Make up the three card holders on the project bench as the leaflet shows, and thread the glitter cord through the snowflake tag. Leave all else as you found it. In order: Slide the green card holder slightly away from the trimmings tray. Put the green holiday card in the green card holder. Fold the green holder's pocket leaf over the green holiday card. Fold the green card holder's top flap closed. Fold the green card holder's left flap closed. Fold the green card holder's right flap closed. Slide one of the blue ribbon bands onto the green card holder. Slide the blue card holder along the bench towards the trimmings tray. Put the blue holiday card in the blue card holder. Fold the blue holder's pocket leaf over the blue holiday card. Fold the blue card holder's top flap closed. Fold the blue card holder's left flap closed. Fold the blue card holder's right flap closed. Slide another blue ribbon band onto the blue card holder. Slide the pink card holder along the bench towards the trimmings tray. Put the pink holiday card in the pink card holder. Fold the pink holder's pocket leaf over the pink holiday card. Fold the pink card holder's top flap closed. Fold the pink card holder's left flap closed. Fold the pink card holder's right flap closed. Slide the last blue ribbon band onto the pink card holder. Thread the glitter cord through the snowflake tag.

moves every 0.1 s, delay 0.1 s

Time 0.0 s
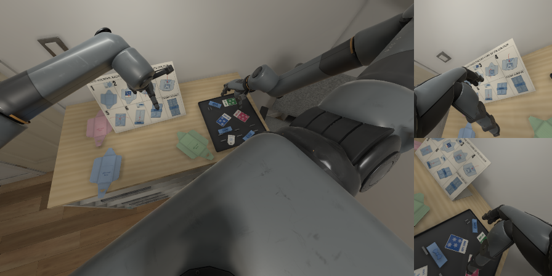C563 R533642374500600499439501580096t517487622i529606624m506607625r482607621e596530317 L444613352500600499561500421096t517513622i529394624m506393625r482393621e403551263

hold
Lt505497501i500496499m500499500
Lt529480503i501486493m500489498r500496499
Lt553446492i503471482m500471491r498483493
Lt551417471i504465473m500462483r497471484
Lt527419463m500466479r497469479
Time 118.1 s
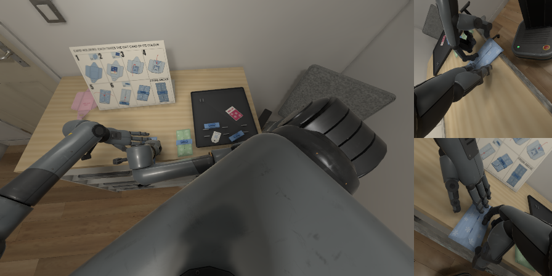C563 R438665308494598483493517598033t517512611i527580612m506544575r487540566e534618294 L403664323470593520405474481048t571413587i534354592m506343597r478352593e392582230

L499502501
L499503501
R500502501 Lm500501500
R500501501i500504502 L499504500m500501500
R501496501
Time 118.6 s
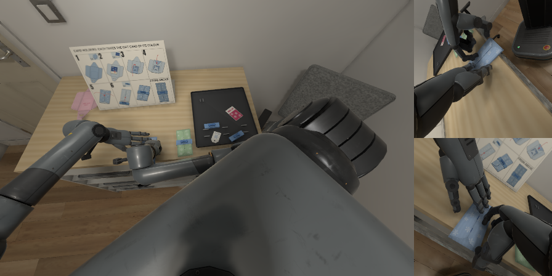C563 R438665308494598483493517598034t517512611i527580612m506544575r487540566e534618294 L403665324471593520405474481048t571413587i534354592m506343597r478352593e392582230

R502490502t500503497i500499498 L500503500m500499498
R507483506500500500500t500508496i499490495 L502503499i500501502m500499497
R515478510501501499500t500512497i499487496 L504503498m500499496
R526480516502502499500t500511499i499488498 L508503497m500498495
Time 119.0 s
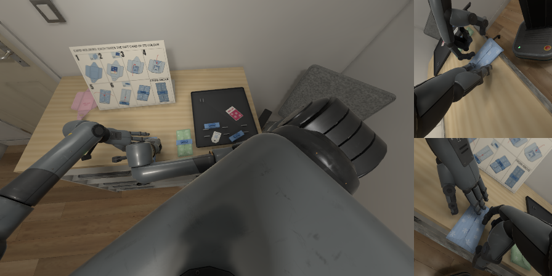C563 R440661309494598483493517598030t517515609i527579611m506544575r487540566e535618294 L404665323471594521405475481047t571413587i534354592m506344598r478352593e392582230

R536485521502503499500t500510500e530497508 L511503496i500502502m500500497
R542491525503503499500i499495500 L511502495m500500499
R544495527503503498500t500500499i500498499 L511502495m500500502
R545498527503504498500t501502498i500491497m500500498r500500498 L509503496m500500503
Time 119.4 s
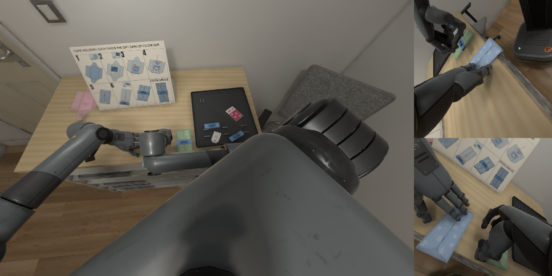C563 R454654318495599486497514599012t517527608i526567609m506544575r487540566e547617297 L408665322471594520405475481048t571413587i534354592m506343594r478352593e392582228

R544499526504504498500t500497500i500498500m500500501r500500501e539490504 L506503497
R545500527504503498500t500501500m500500501r500500501e539488504 L503503498
R545500528504503498500t501507498i500494498m500500499r500500499e539486501 L502503499m500502502e499498501
R545501527503504498500t500501500i500501500m500501500r500501500e537484499 Li500502503m500502502
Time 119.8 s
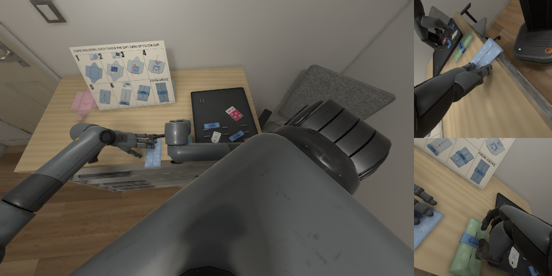C563 R474653330497600492502508600010t517527607i525563608m506544575r487540567e565613298 L410665321471594520405475481048t571413587i534354592m506342596r478352593e392583227

R544503527503504498500t500500501m500501500e535482498 Lm500502502
R544505527504504498500m500500501r500500501e534481497 Li500501502
R542506526504503499500i500502501 Lm500501502
R535508522503502499500
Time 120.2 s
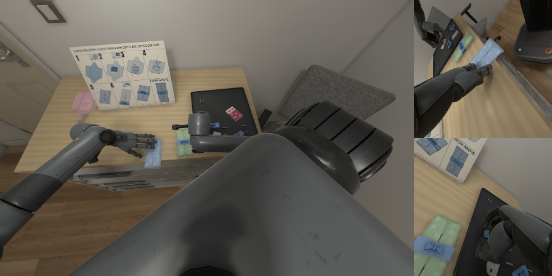C563 R494655342499600497508503600009t518529608i526564608m506544575r487541566e581605297 L410665321472594520405475481047t571413587i534355593m506343596r478352593e391582228

R528510517502502499500 Li500501501
R517509510501502499500
R508507505 Lm500502502
R502504502
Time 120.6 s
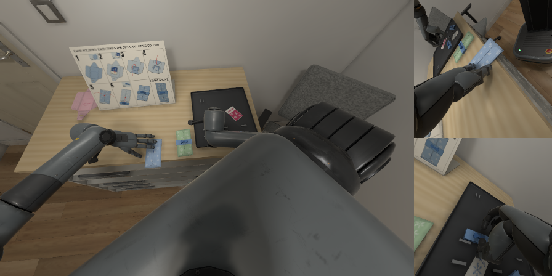C563 R507658350500600500511500599009t517528608i526564609m506544575r487540567e589600295 L410665321472594520405475481047t571413587i534355593m506343597r478352593e391582228

Li500500501
hold
hold
hold
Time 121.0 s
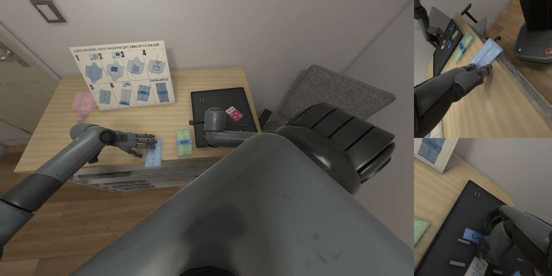C563 R507659350500600500512500599009t517528608i526564609m506544575r487540567e589600295 L411665321472594520405475481048t571413587i534354593m506343596r478352593e391582228

Li500499499
R500503502500498500500
R501507503500496500500
R501510503500496500500 Lm500502503
R500511503 Li500501500
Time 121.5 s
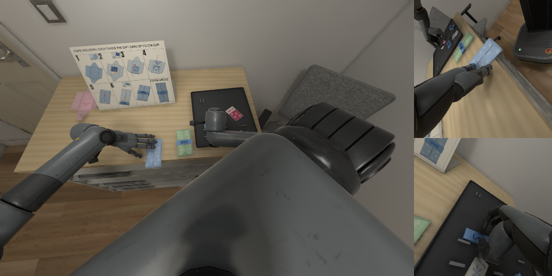C563 R508661351500600500509500600009t517528608i526564609m506544575r487540567e590599295 L411665321472594520405475481048t571413587i534354592m506343596r478352593e391582228

R500509502e500499502
R500506501
R500504500 Li500501501
hold
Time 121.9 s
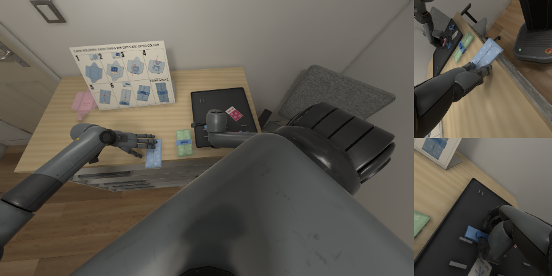C563 R508665352500600500507500600009t518528608i526564609m506544575r487540567e589599295 L411665321471594520405475481048t571413587i534354591m506343597r478352593e391582228

Li500501502
Rt500503499i500497500 Lm500503504
Rt500506499i500495500 Li500501503
Rt500505500
Ri500495500
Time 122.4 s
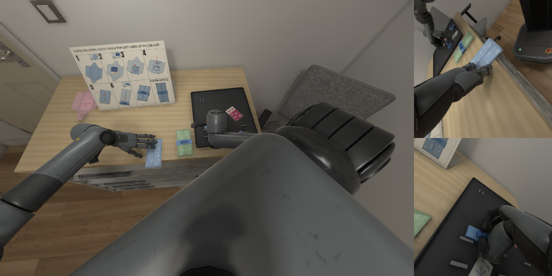C563 R508665352500600500507500600006t518531607i525562609m506544575r487540567e589599295 L411665321471594521405475481048t571413587i534354592m506343597r478352593e391582228

Ri500495500
Rt500501500i500495500
Rt500503500i500495500
Rt500499500i500499500
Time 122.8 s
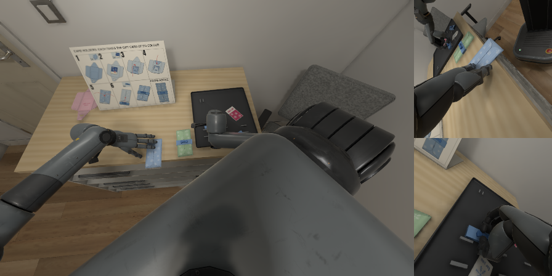C563 R508665352500600500507500600000t518534608i525556609m506544575r487540567e589599295 L411665321472594520405475481048t571413587i534354593m506344597r478352593e391582228

Rt500501498i500498498m500500499
Rt501504497i500496497m500500497r500500497
Rt501506497i500495497
Rm500500497r500500497
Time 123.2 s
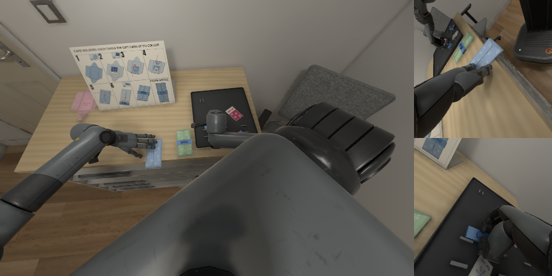C563 R508665352500600500507500600000t517534607i525555608m506544574r487540566e589599295 L411665321472594520405475481048t571413587i534354593m506344597r478352593e391582228

Rt501506498i500495497m500500497r500500497
R499498501m500500497r500500497
R499497501m500500497r500500497
R500493500m500500497r500500497
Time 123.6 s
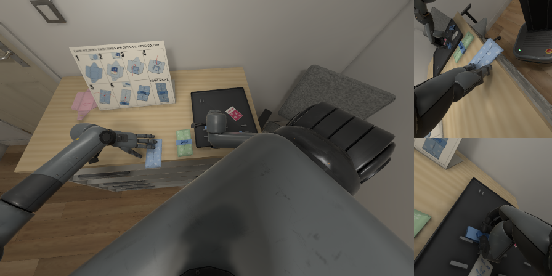C563 R507665352500600500507500600000t517535607i525555608m506544570r487540562e589599295 L411665321472594520405475481048t571413587i534354593m506344597r478352593e391582228

R500490500
R500487500m500500497r500501497
R500485500
R500486500m500500497
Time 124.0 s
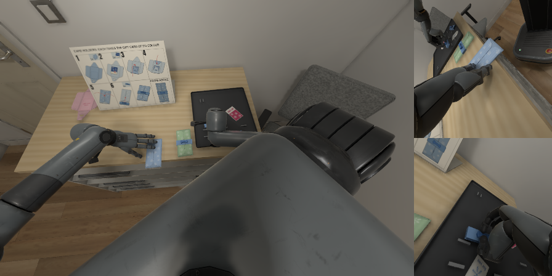C563 R507661352500600500507500600000t517535607i525555608m506544567r487541559e590599296 L411665321472594520405475481048t571413587i534354593m506344597r478352593e391582228

R500490500r500501499
hold
R500499501 Lm500503504
Li500501501
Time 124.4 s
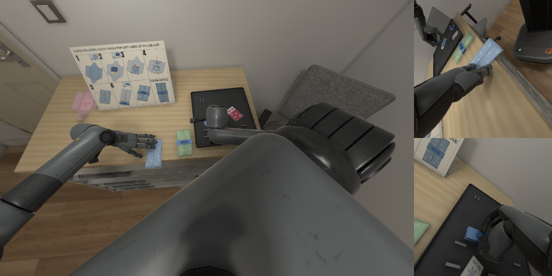C563 R507656352500600500507500600000t517535607i525555608m506544564r487542557e591598296 L411665321472594520405475481048t571413587i534354593m506344597r478352593e391582228

hold
R499500499
R494500494
R487501488
R478501479501502500500e485515499
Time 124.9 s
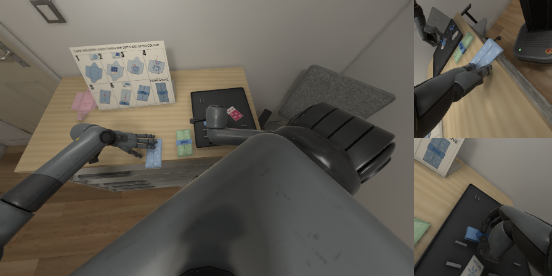C563 R506656350500600500507500600000t517535607i525555608m506544564r487542557e590598296 L411665321472594520405475481047t571413587i534354592m506344597r478352593e391582228

R469502470501503500500e477521498
R464502465501503500500e470524495
R462502463501503500500e466524492
R462502462501503500500e464523491
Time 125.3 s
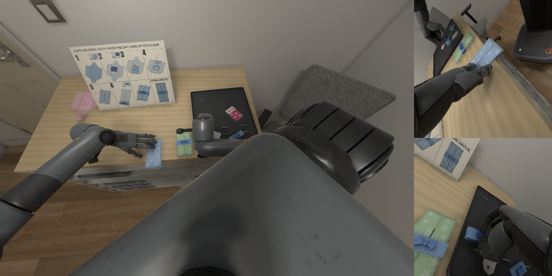C563 R494657338500600502510498599000t517535607i525555608m506544564r487542557e580607294 L411665321472594521405476481047t571413587i534354592m506344597r478352593e391582228

R462502462501503500500e462521490 Lm500503503
R462503463501503500500e461519489
R461503463501503500500e460516488 Lm500502503
R461502463501503501500e459513486
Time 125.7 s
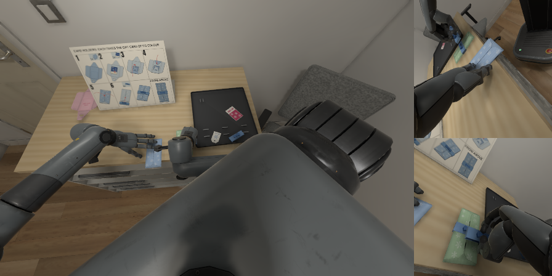C563 R477657322500600504515496599000t517535607i525555608m506544564r487542557e564616290 L411665321472594521405475481047t571413587i534354592m506344597r478352593e391582228

R462502462501503501500e459511479 Lm500503504
R462503462501503500500e458508476
R462504463501502500500
R461507466500502500500
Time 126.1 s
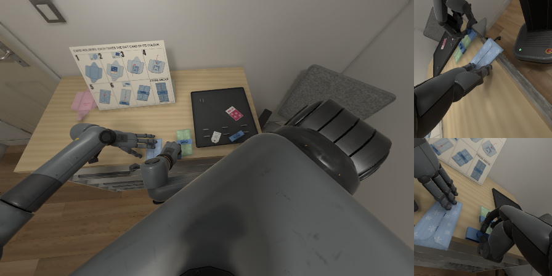C563 R460658305500600506520494598000t517535607i525555608m506544564r487542557e545621282 L411665321472594521405476481047t571413587i534354592m506344597r478352593e391582228

R461511470e460497486
R467515478e466495498
R474517487500500501500e473494509 Li500501502
R485514496e483495511
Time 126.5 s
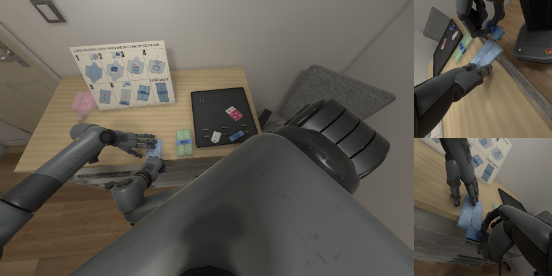C563 R444663292501600507522493597000t517535607i525555608m506544564r487542557e527620276 L411665321472594521405475481048t571413587i534354592m506344597r478352593e391582228

R494510501e492497508
R498505501e498499504
hold
hold
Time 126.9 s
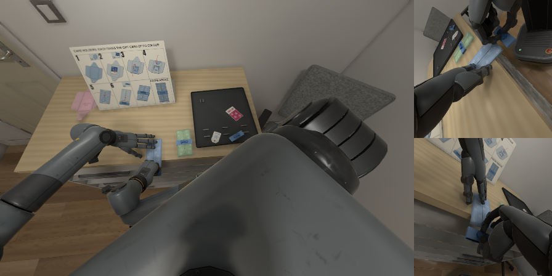C563 R440667290500600507522493597000t517535607i525555608m506544564r487542557e522618279 L411665321472594521405475481048t571413587i534354593m506344597r478352593e391582228

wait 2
Lm500504504
Li500501501m500504505
hold
Lm500504505
Li500499498m500504505
R500499501500498499500e500500507 Lm500504505
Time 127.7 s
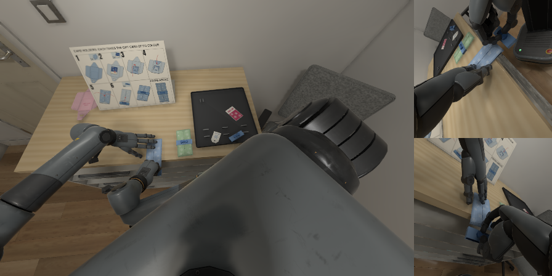C563 R440667290500600507522493597000t517535607i525555608m506544564r487542557e522619280 L411665321472594521405476481046t571413587i534355594m506345598r478352593e391582228

R500499503500496499500e501500511 Li500498497
R500499504500496500500 Li500498496
R500499505500496500500 Li500498496
R499499506 Li500498496
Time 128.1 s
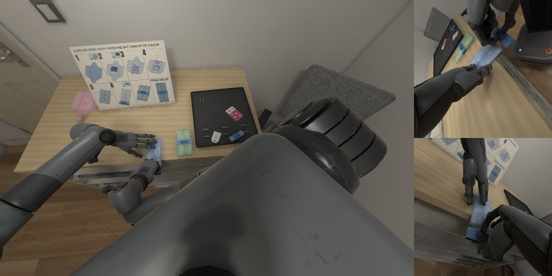C563 R440667291500600507517493598000t517535607i525555608m506544564r487542557e523618283 L411665321472594521405476481047t571413587i534355593m506344598r478352593e391582228

R499499507 Li500498495
R499500507 Li500497494
R499500506 Li501496493
R499500505 Li501496492
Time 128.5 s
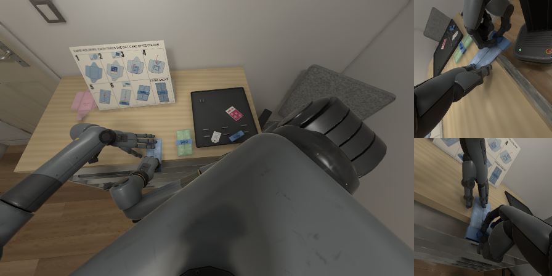C563 R440666294500600507516493599000t517535607i525555608m506544564r487542557e524618284 L411665321472594521405476481047t571413587i534354592m506344598r478352593e391582228

R499499504 Li501496492
Rt501505499i499494497m500501499r500501499 Li501497493
R500500501 Li500501501
Li500502503
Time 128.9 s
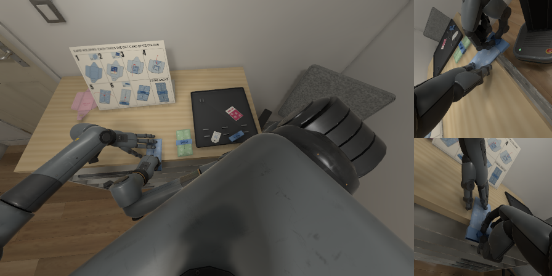C563 R439666295500600507516493599000t517535607i525555609m506545564r486543556e524618285 L411665321472594521405476481049t571413587i534351588m506344598r478352593e391582228

Li500502503
Li500501501
R500500501
R499500503
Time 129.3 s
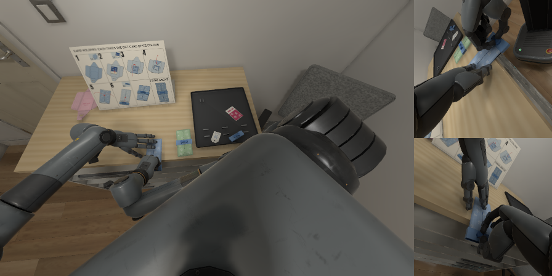C563 R439666296500600507516493599000t517535608i525554609m506545563r486543556e524618285 L411665321472594521405476481047t571413587i534354593m506345598r478352593e391582228

R499501506 L498503500m500504505
R499501509 L498501500i500500499
R499500509 L498497500i500500498
R499500506 L497492500
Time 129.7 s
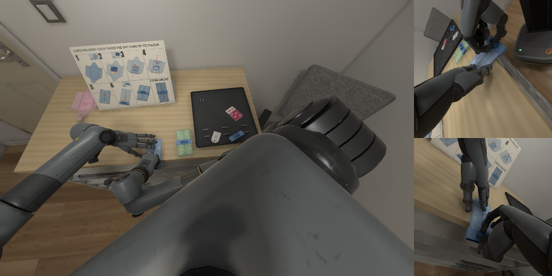C563 R439666298500600507516493598000t517535608i525554609m506545563r486543556e524618286 L411664321472594521405476481046t571413587i534355594m506346600r478352593e391582227

R499500503 L498488503i500498496m500502502
L499489510501500502500i500498497m500499499
L499493520502500501500m500496495
R501499500 L497498530503499501500m500496495
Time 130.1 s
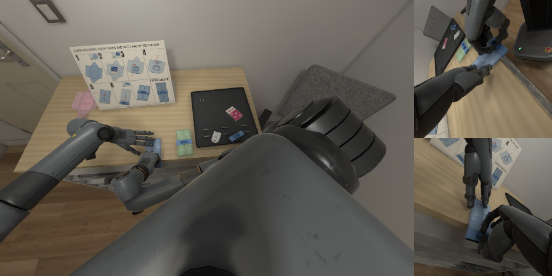C563 R439666300500600507516493599000t517535608i525554609m506545563r486543556e524618287 L410660324469593521406473481045t571413587i533356595m506347602r478352593e391580228

R500497501 L497502532503499501500m500497496
R500496501 L498508524503500500500
R500496501 L499512514502500500500
R500497504 L499513504
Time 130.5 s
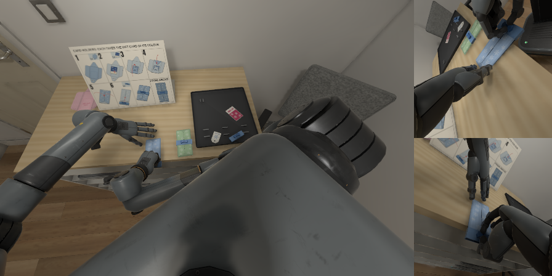C563 R439665299500600507516493599000t517535608i525554609m506545563r486543556e524618286 L409662335469592524406474479046t571413587i533356596m506344597r478352593e395582237

R499499509 L500511499
R498500513 L500507498i500496495
R498500516
R498501519 L501504499i500497496
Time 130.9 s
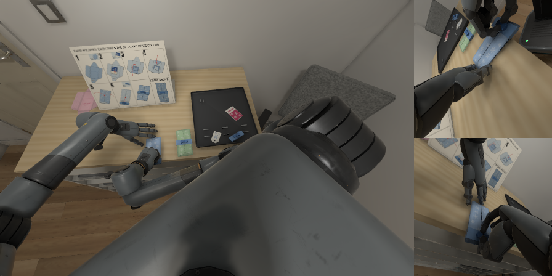C563 R438665304500600507516493599000t517535608i525554609m506545563r486543556e524618288 L409666336470592525406475478047t571413587i534354593m506344597r478352593e397584240

R498501521 Li500499499
R498500521e499496512 Li500501500
R498500519 Li500501501
R499501515 Li500502502
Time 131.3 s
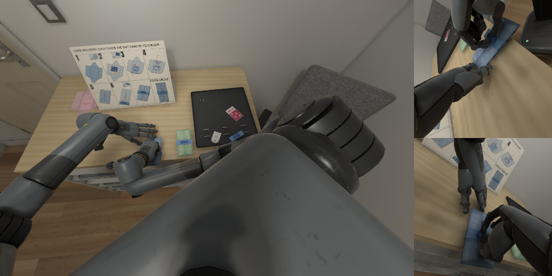C563 R437665313500600507516493599000t517535608i525554609m506545563r486543556e523617292 L409666336470592525406475478048t571413587i534353590m506343597r478352593e398584239

R499501509
R499500504 Li500502503
Lm500501501
Li500502503
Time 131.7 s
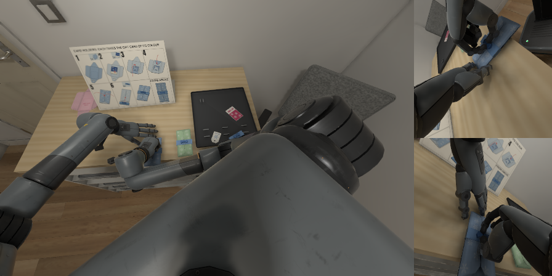C563 R437665316500600507516493599000t517535608i525554609m506545563r486543556e523616294 L409666336470592525406475478048t571413587i534353591m506343597r478352593e398584239

Li500502503
Li500502503
Li500502504
hold
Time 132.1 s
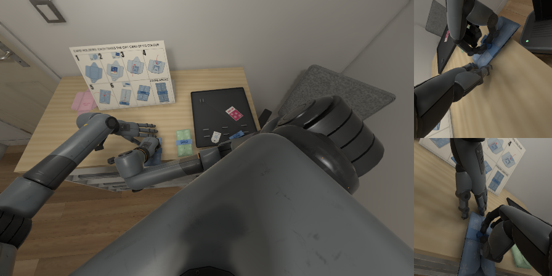C563 R437665316500600507516493599000t517535608i525554609m506545563r486543556e523616294 L409666336470592525406475478048t571413587i534353591m506344597r478352593e398584239

hold
hold
R500500500t502508496i499492495m500500501r500500501 L499501500
Rt503515493i499487491m500499502r500499502 L499499502
Rt505521488i499481485 L498495504
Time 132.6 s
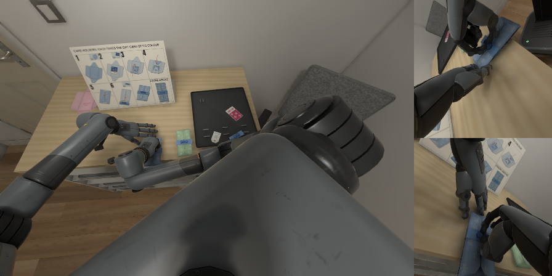C563 R437665316500600507516493599000t517535608i525554609m506545563r486543556e523616294 L409666336470592525406475479047t571413587i534354593m506344597r478352593e397584239

Rm500500501 L496490506m500499500
Rt505522487i499479484m500501499r500501499 L491482505i500499498
R502499501 L485476502i500498497
R507499505 L477473495i500497496
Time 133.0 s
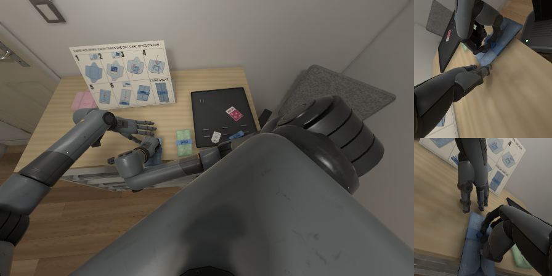C563 R437665316500600507516493599000t517535608i525554609m506545565r487542558e523616294 L407661337469592524406474479046t571413587i533357596m506343597r478352593e397582240

R514500510500501500500 L470474488
R521501515500502500500 L468478484e484485483
R525501518500502500500 L470483483e486486483
R523501517500502500500 L479489488
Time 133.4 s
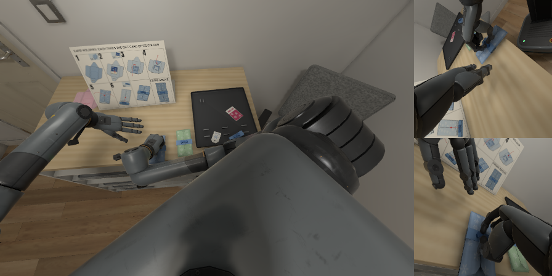C563 R443665320500600507517493598000t517535608i525554609m506545564r486543557e529617296 L395650333469592525406474479047t571413587i534355594m506345599r478352593e391576235

R517501513t504518490i499484488 L490494494
R509501507t501506497i499494496 L496498497
R504501503t500499500i500501500
Rt500498500
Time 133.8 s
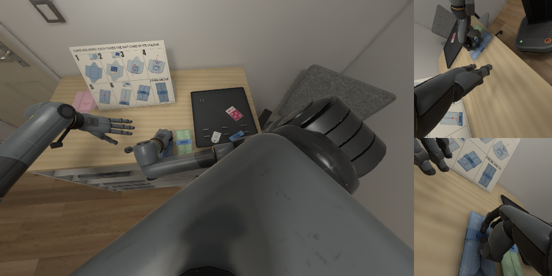C563 R450665326500600507519493598000t517535608i525554609m506545564r486543557e536617298 L389647330469592525406474479047t571413587i534355594m506345599r478352593e388573231

Rt500497500i500502500
Rt500497500i500503500
Rt501495500i501508500m500499502r500499501
Rt501491500i501512500m500499505r500499505
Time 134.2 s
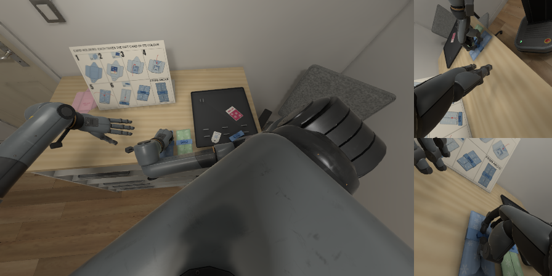C563 R451666326500600507519493598002t516532608i525556609m506545564r486543557e536617298 L389647330469592525406474479047t571413587i534355594m506345599r478352593e388573231

Rt501494500i501509500m500498507
Rm500499507r500499505
Rm500500506r500499505
hold
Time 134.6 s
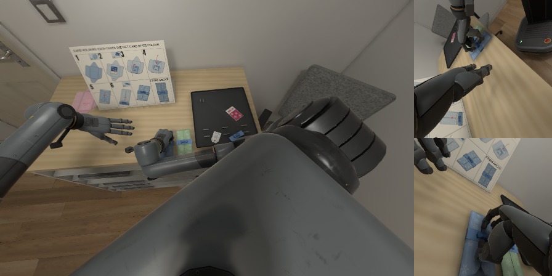C563 R450666326500600507519493598013t517525608i526567609m506543571r487542561e536617298 L389647330469592525406474479047t571413587i534355594m506345599r478352593e388573231

Rr500499504 L501499500
Rm500500501
hold
hold
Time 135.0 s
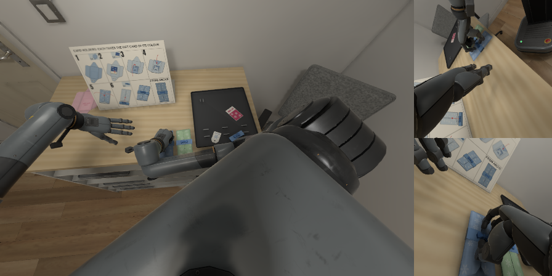C563 R450666326500600507519493598014t517525608i526567609m506544574r487540567e536617298 L389647330469592525406474479047t571413587i534355594m506345599r478352593e388573231

R500497500 L496496495501496501500
R500494500 L492492489501491502500
R502489501e501498505 L486487480501486504500
R505484503500501500500 L480484473502480506500
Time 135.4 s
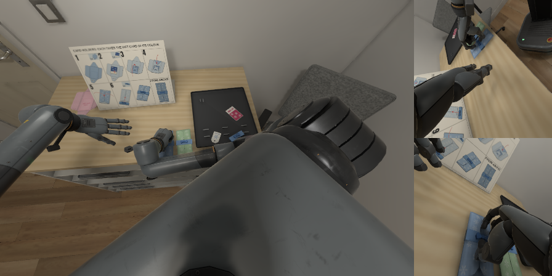C563 R450664326500600507519493598014t517525608i526567609m506544574r487540567e536617298 L386644326464591522409472470047t571413587i534355594m506345599r478352593e387572227

R513483509 L475485467503476506500
R522486516500502500500 L473489465503475507500
R529489523500504499500 L472494464502474508500
R532492527500505499500e524495508 L472499463503474507500
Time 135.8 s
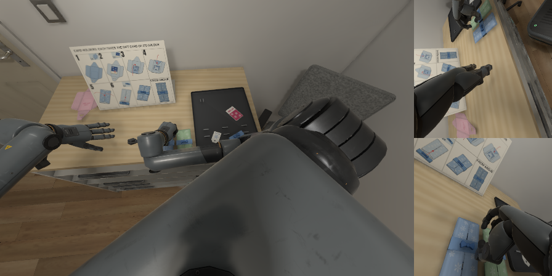C563 R457657332500600507521493597014t517525608i526567609m506544574r487540567e541616301 L374638312449585510429465439047t571413587i534355594m506345599r478352593e382568211

R528495524500505499500e520495508 L472504462504474507500
R520497516500504499500 L474507462504475508500
R510498508 L477509463505477507500
R504499503500501499500 L481509467505480506500
